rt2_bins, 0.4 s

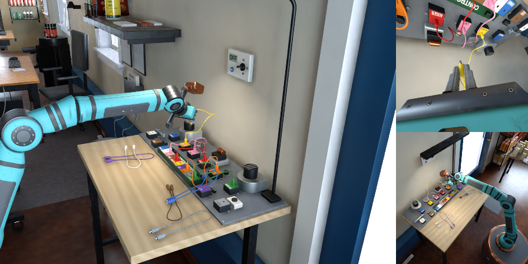R 984 -189 242, 73 18 -66, -24 97 0, 13. Camera -128 -1201 802, 70 61 -38, 66 -75 2

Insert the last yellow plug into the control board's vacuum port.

0 99 135 60 136 95 127 254
